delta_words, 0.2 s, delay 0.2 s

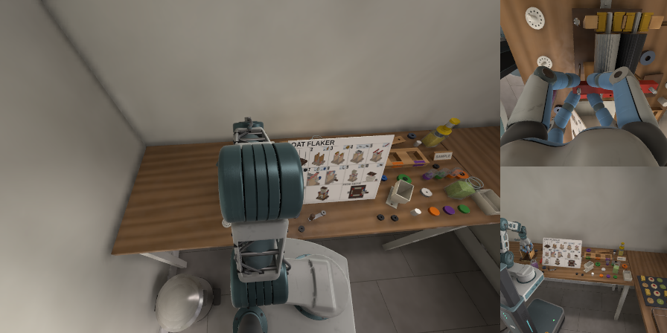R -3 623 360, 1 100 3, 65 -3 76, 24, tips 0 -21 155, 21 0 156, 0 22 156, -22 0 156. Base. Head 10 55. Camera 767, 0 82 57, 100 0 0

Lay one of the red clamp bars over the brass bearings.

R down 1 away 1 tipaway 0 open 17t500489501i512500501m500510501r490500500 B500500500
